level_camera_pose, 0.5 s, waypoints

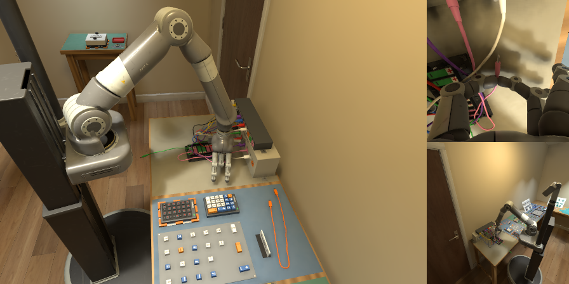R 93 891 822, 1 100 -5, -2 -5 -100, 0, tips 0 -12 158, 30 114 166, 0 8 160, -30 114 165. Base. Camera 1716, 4 68 73, 100 -7 0
R523723456501600495498495400000t500500500i500500500m500500500r500500500 B500500500

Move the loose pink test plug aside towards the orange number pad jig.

R521722454499600495492495400000t500509495i500497502m500485491r500496502
